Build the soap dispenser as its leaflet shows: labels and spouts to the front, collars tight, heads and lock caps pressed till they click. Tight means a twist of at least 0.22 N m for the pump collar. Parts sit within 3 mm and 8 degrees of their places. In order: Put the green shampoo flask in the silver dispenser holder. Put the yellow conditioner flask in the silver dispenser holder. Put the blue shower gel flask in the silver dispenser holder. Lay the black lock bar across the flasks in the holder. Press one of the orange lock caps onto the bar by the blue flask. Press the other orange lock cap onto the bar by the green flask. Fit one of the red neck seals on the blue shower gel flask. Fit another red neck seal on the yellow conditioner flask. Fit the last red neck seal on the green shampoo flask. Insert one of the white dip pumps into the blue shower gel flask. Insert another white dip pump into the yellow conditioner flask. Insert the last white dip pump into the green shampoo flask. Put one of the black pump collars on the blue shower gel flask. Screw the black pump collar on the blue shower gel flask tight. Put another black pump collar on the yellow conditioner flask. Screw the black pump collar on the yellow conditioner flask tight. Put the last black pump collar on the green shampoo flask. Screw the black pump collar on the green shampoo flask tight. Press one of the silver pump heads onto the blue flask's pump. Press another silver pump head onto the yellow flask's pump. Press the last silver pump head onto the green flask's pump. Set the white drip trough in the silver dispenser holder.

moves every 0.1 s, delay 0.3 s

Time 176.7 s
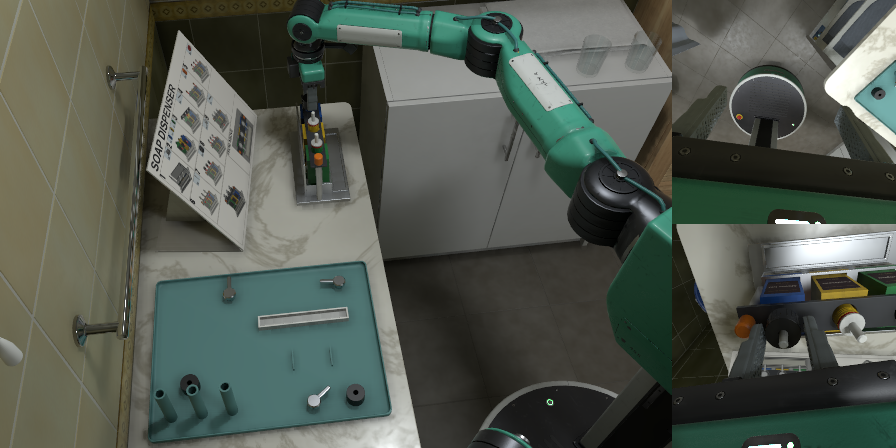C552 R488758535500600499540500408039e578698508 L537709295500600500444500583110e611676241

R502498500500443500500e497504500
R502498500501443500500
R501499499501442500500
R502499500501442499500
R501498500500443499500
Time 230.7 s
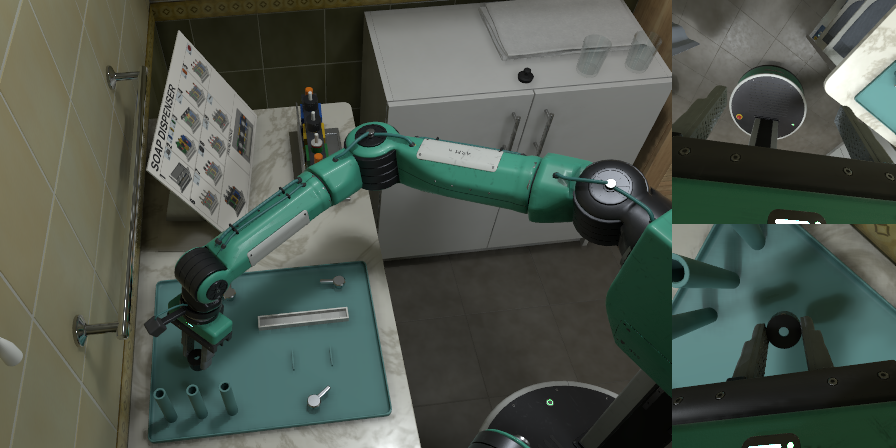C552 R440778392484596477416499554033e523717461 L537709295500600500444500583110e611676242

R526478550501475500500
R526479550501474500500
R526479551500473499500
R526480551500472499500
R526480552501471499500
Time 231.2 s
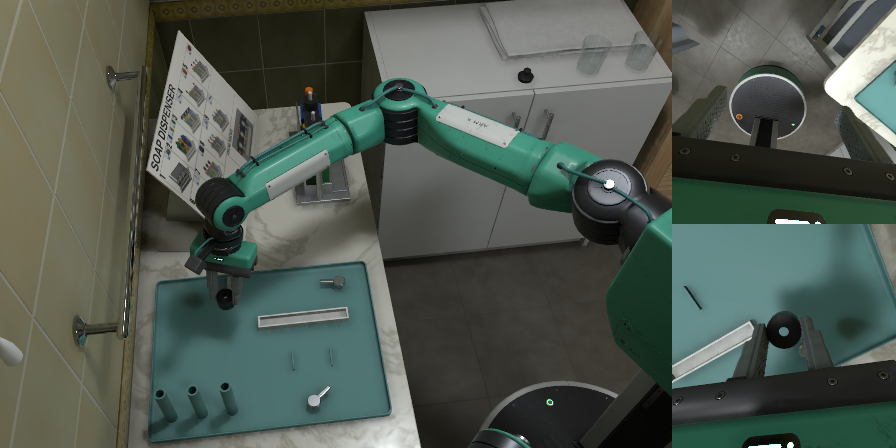C552 R453767417495596473401499514033e536710480 L537709295500600500443500582110e611676241

R526481552501471499500
R526482552500472499500
R526482552500472500500
R526482551501472500500
R526482552501472500500
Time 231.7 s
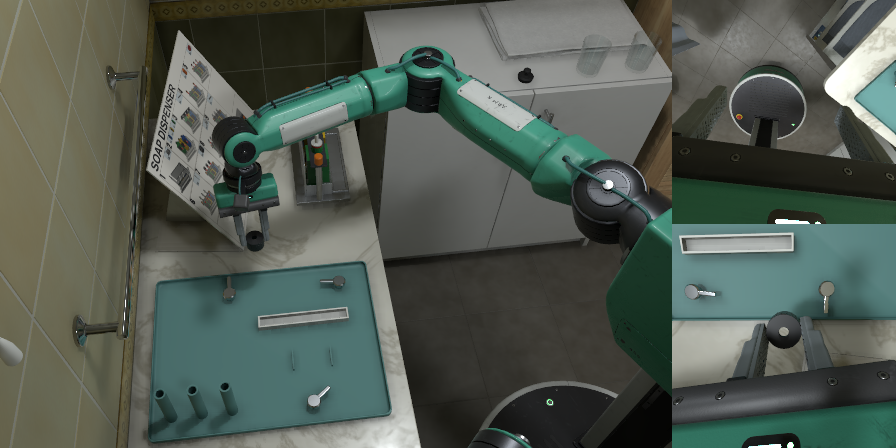C552 R466757444510596474407500464033e548702492 L537709295500600500444500583110e611676241

R525483552501474499500
R525484553500475499500e518492511
R526485554500476499500e520493511
R526485554501477500500e521493511
R525487553501478500500e519491509
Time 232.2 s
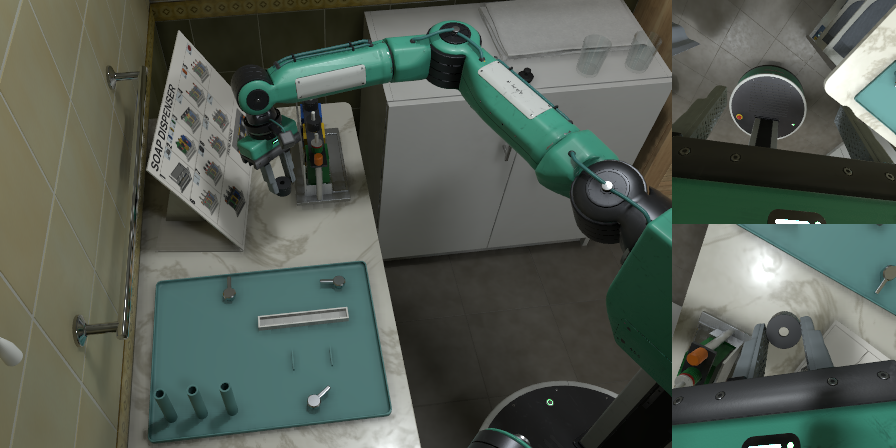C552 R478749471521596482434500425033e559695500 L537709295500600500443500582110e611676241

R524490551501480500500
R521497543500485500500
R516504531500490500500
R509513517
R503518506501498500500
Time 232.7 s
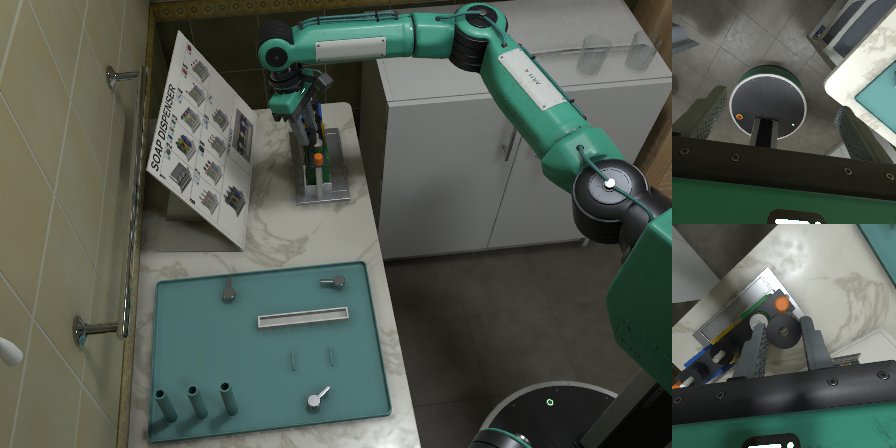C552 R491744498525596490466499406033e570690505 L537709295500600500443500582110e611676241

R501513500
hold
R502499499
hold
hold
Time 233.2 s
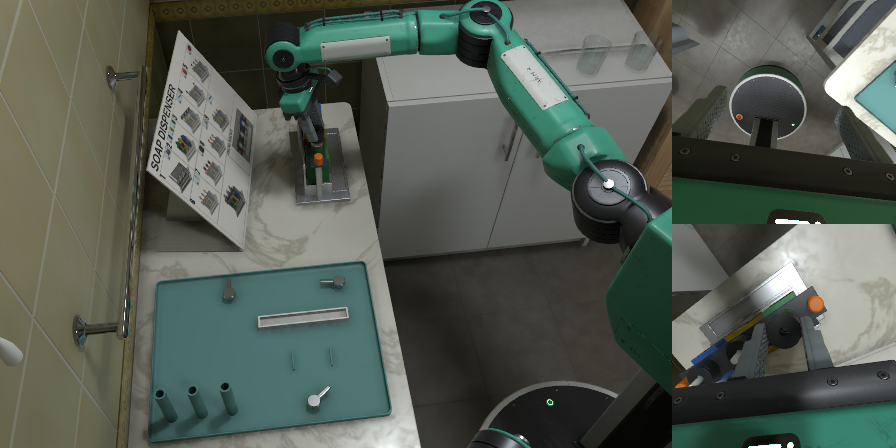C552 R492750502526596492470500405033e572690505 L537709295500600500444500583110e611676241

R501499499
R501500498
R501502499
R501503499
R502504500
R502504500
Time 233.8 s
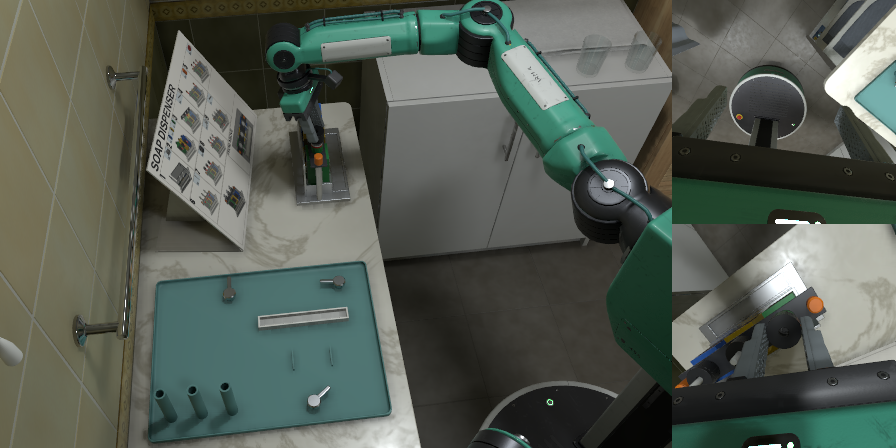C552 R493751502526596492470500405033e572690505 L537709295500600500444500583110e611676241

R502504500
R501504499
R501504499
R501503500
R502503500
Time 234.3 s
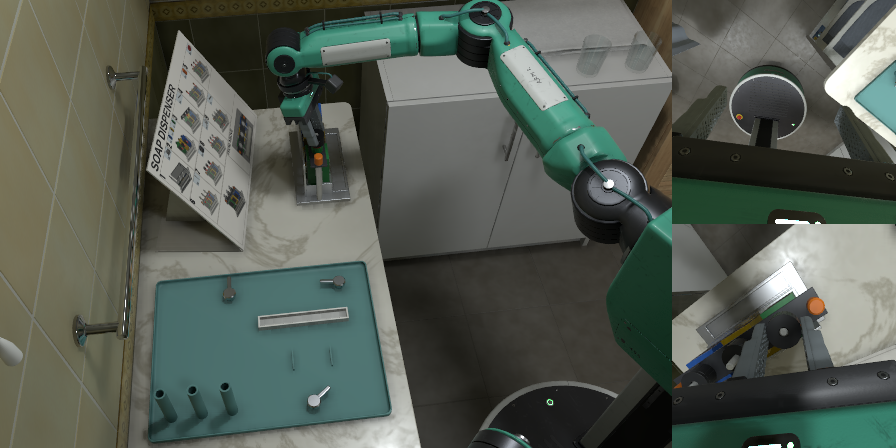C552 R493753502526596492470500405033e571690505 L537709295500600500444500583110e611676241

R502503500
hold
R501502500500500500500
hold
hold
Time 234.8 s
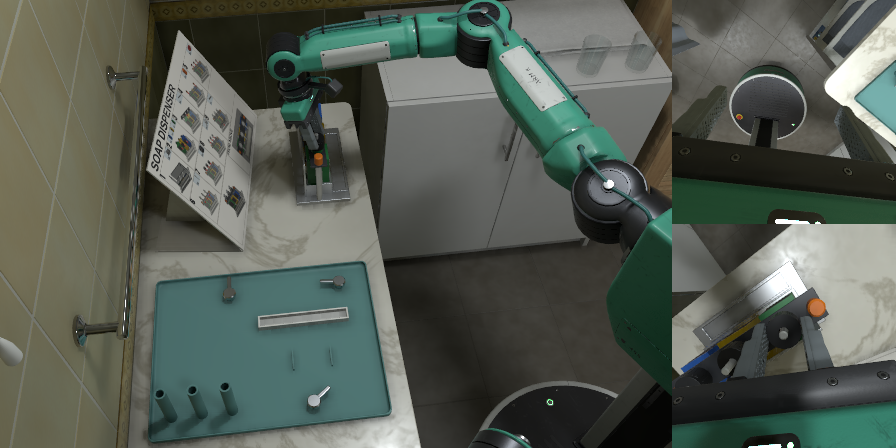C552 R493755502526596491470500405033e571690505 L538709295500600500443500583110e611676241

R501500499500500500515
R501499500501500501507
R502499500503500508500
R503498499504500515500
R504497499505500518500
R503498499505500518500
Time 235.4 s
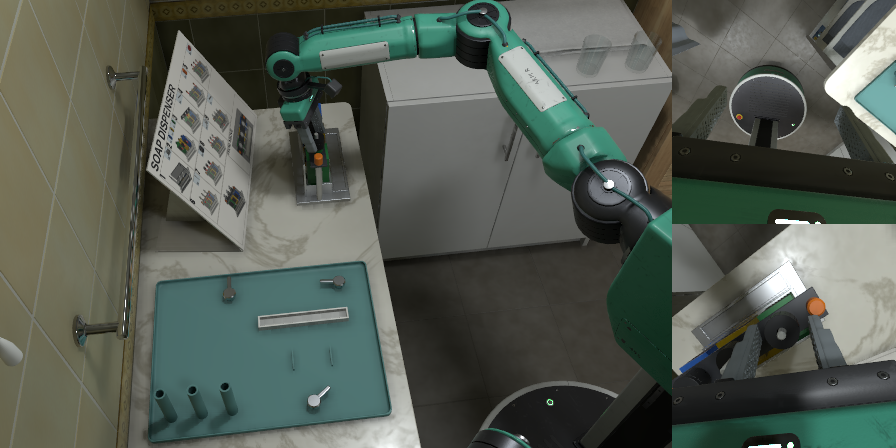C552 R492756502525596492470500405040e573689506 L537709295500600500443500583110e611676242

R501499499503500512500
hold
hold
R501498500500500500482
hold
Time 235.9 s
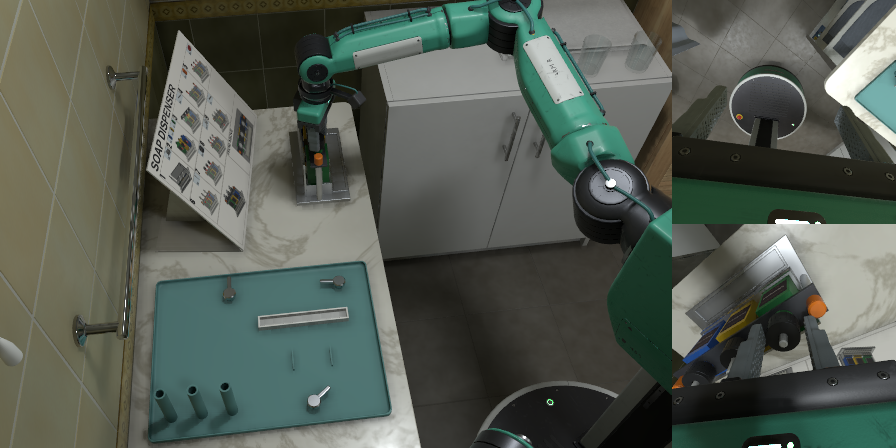C552 R493755502500600500470500405040e585685509 L538708295500600500443500582110e611676242

R502498500
hold
hold
hold
hold
